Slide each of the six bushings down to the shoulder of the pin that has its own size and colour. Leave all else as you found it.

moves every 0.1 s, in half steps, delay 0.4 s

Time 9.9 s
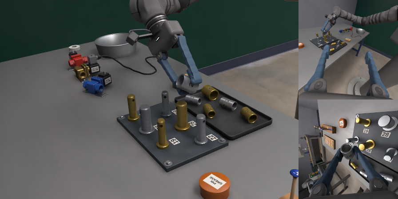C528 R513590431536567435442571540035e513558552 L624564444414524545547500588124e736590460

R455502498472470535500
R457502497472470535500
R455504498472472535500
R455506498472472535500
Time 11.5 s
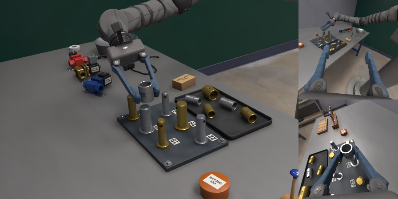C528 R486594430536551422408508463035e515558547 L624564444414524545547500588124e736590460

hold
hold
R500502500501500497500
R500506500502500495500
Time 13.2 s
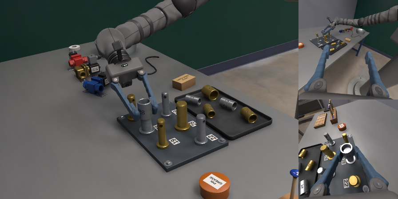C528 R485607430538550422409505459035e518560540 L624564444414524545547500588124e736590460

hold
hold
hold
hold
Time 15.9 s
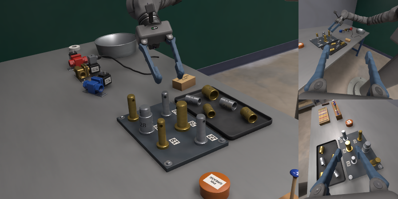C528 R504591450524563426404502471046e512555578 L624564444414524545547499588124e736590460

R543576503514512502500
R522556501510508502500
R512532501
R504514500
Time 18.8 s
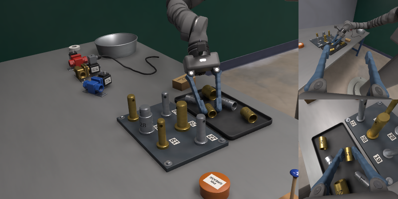C528 R529620450510577436401500485024e517567575 L624564444414524545547500588124e736590460

R500480500507494501500
R500468500512490501500
R500464500517484503500
R497462497522480505500
R494460496527474508500
R492458492530472509500
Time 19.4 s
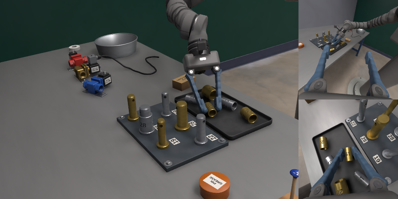C528 R529618450510578438401500483024e517566574 L624564444414524545547500588124e736590460

R489456490533468510500
R485456487534468513500
R481456482535466515500
R478458479534466518500
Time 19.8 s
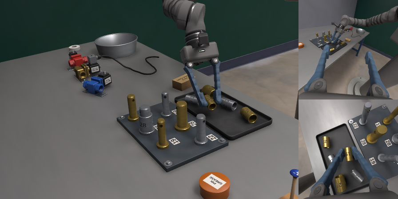C528 R529613449514585449404500473024e514561567 L624564444414524545547500588124e736590460

R474460476535466520500
R473462475533466520500
R470464472532466523500
R469468470530466524500
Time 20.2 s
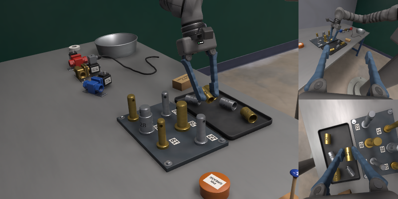C528 R527606447516593468410500456024e511553554 L624564444414524545547500588124e736590460

R467470469528466525500
R466472467527466527500
R463474466526466528500
R462476464525466531500
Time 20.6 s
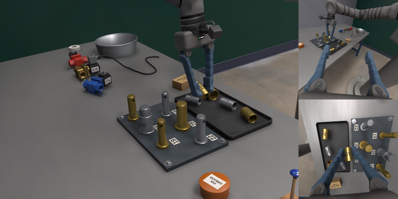C528 R522600443510599487420500440024e512542537 L624564444414524545547500588124e736590460

R462480464525466531500
R461482462523466531500
R461484462521466532500
R461484461519466533500
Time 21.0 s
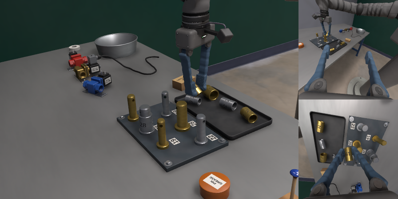C528 R517596438497600503433500426024e517532521 L624564444414524545547500588124e736590460

R461486461518466536500
R460488459516466537500
R460492459514466537500e552484450
R459494457512466536500e547486457
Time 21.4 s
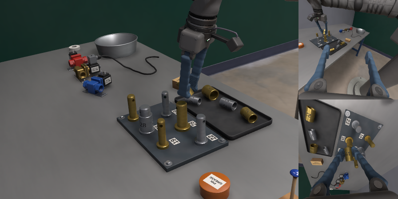C528 R511594432479597513448501415024e525525508 L624564444414524545547499588124e736590460

R461496456510466537500e543486463
R461500456508466538500e539494470
R461504456508466538500e531502475
R464510459505466537500e523510483
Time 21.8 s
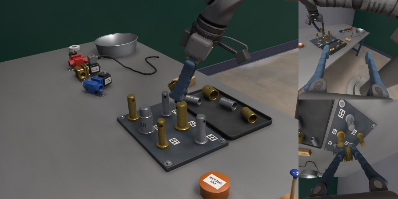C528 R504592426458589516464501407024e534522499 L624564444414524545547500588124e736590460

R468516462505466535500
R473520468501470532500
R484522479501476526500
R491518489499484518500
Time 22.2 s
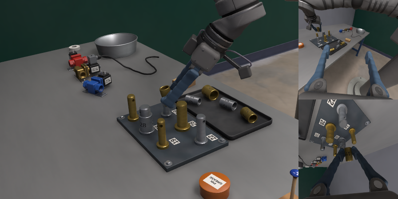C528 R498592419439578511482500402024e541521493 L624564444414524545547500588124e736590460

R496512495500490511500
hold
hold
hold
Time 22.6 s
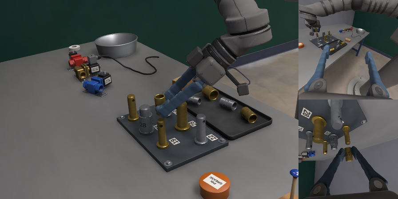C528 R494595415426567502497500400024e543523492 L624564444414524545547500588124e736590460

R502506499498500501500
R501514497499500503500
R500522500
R500524500
R498530501
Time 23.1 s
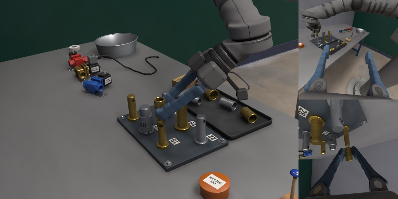C528 R494596414423564500501500400024e542524492 L624564444414524545547500588124e736590460

R500538500
R500552500e520530491
R500560500
R500566500
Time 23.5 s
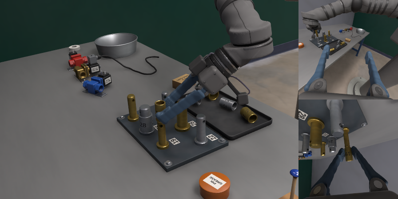C528 R494599414423563499501500400024e543526492 L624564444414524545547499588124e736590460

R500562500
R500552500
R502538499
R500522500
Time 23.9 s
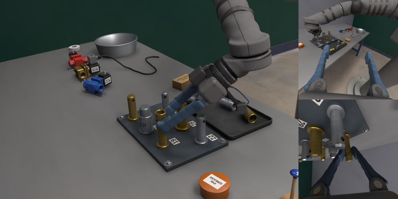C528 R494606414423563500500500400024e546531491 L624564444414524545547500588124e736590460

hold
hold
hold
R500504500500500500512
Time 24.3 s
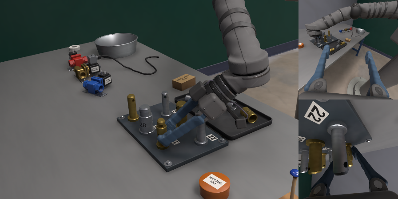C528 R493615414423563500500500400024e549538490 L624564444414524545547500588124e736590460

hold
hold
hold
hold
hold
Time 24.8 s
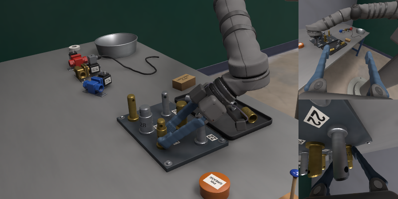C528 R494616414423563499501500400024e550538490 L624563444414524545547500588124e736590460

R506490499
R513472501
R528444503499504498500
R543418509499510494500
R556398523500518489500
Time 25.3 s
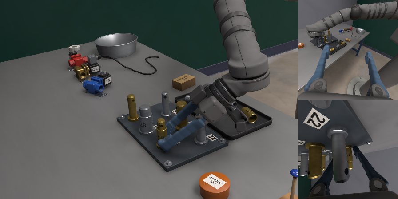C528 R494616414423563499501500400036e550539490 L624564444414524545547500588124e736590460

R563392544500526485500
R566402569501532482500
R562418595500536480500
R558442616500536480500
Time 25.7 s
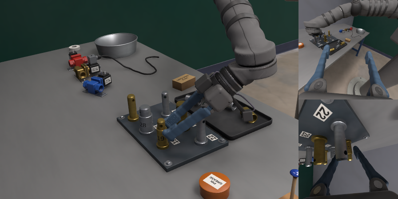C528 R498608415423564501498499400036e547532490 L624564444414524545547500588124e736590460

R550464633498536481500e430438564
R543488641497538479500
R535510644496538480500
R530530642496538480500
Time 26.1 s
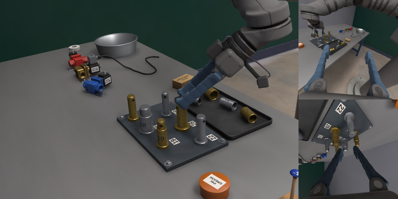C528 R508593425430571511483499402036e542516493 L624564444414524545547500588124e736590460

R524550638496536480500
R521570626494536481500
R516588609494536481500
R512592582494532485500
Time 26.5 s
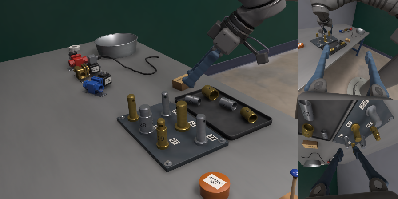C528 R515591446441578521465499407036e530507504 L624564444414524545547500588124e736590460

R508584553495526489500e473566538
R506562528497516493500
R502536514498510495500
hold
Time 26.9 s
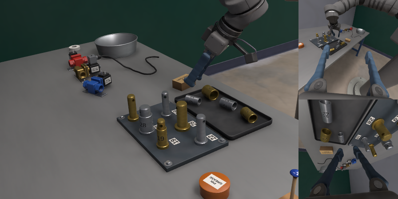C528 R518601466454584528448499415036e519511516 L624563444414524545547500588124e736590460

hold
hold
hold
R498512501
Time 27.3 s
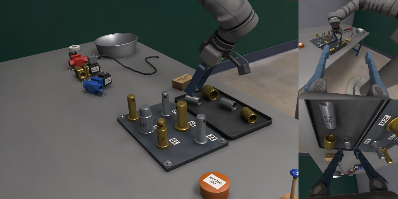C528 R519611471460586530440500420036e516520521 L624564444414524545547500588124e736590460

R495526504
R494538507
R492540508
R494538507
R493530505
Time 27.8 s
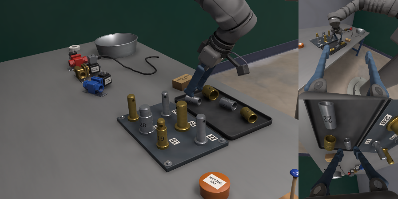C528 R519612471461587530439500421036e516521522 L624564444414524545547500588124e736590460

R496520502
hold
hold
hold
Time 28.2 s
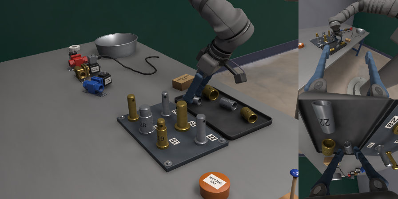C528 R518618472461587530439500421036e516524522 L624564444414524545547500588124e736590460

hold
R500500500500500500464
hold
hold
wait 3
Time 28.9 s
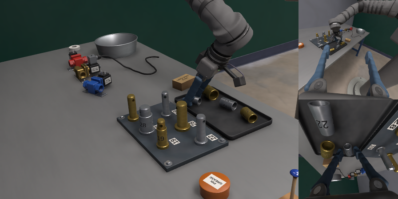C528 R517620472461587530439500420036e516526522 L624564444414524545547500588124e736590460

R500494500499502498500
R500484500496504495500
R499476498491508491500
R498474496487510486500
R498476495485514480500
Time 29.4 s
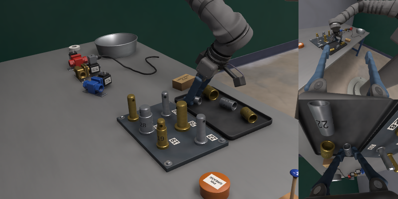C528 R517620472461587530439500420024e516526522 L624564444414524545547500588124e736590460

R495478493482516479500
R494478492479518477500
R493478490476520476500
R490476487473522473500
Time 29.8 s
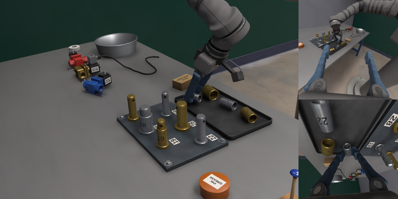C528 R517617472465589528437500422024e514525525 L624564444414524545547500588124e736590460

R488474483470524472500
R485472480467526471500
R485472480465526472500
R482472479464526472500
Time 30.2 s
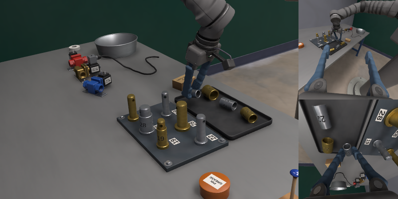C528 R517614471478595521430500429024e510525533 L624564444414524545547500588124e736590460

R482474479463526475500
R481474478461526476500
R481476478462526478500
R479476477460526478500
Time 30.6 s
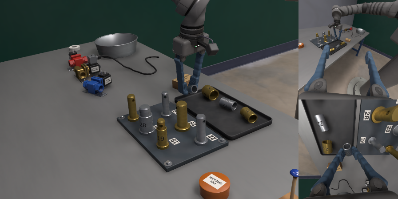C528 R515609468495600507421500439024e507527545 L624564444414524545547500588124e736590460

R479476477458526479500
R478476475459526481500
R476476476457528482500
R476476476458528484500
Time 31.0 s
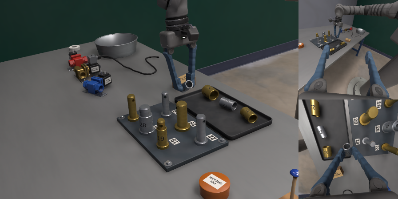C528 R512606465508599486413500451024e505530556 L624564444414524545547500588124e736590460

R476476476456528485500
R474476476455526487500
R474478476456526489500
R473478475455526492500
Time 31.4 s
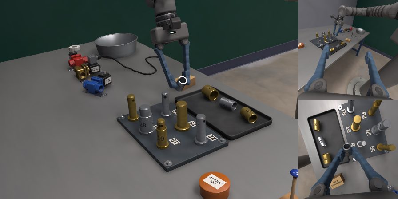C528 R508602461514592464407500464024e505532567 L624564444414524545547500588124e736590460

R473480475455526492500
R472482475456526493500
R472486475456526495500
R473490479460524498500
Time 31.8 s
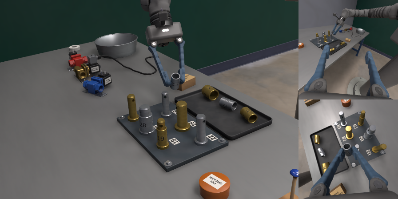C528 R504598457514580441403500478024e506534577 L624564444414524545547500588124e736590460

R482498484467518499500
R490502491476512500500
hold
hold
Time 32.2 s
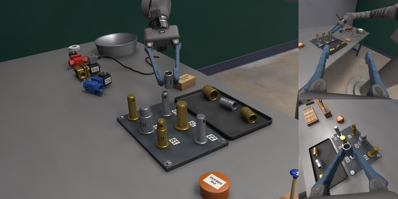C528 R500595453506563423400500492024e507536584 L624564444414524545547500588124e736590460

hold
hold
hold
R500508500
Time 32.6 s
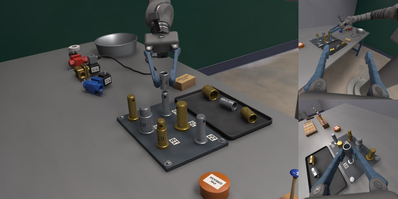C528 R498595451500551414400500500024e508538586 L624564444414524545547499588124e736590460

R501516502
R501522502
R501526502
R500530500
R500538500
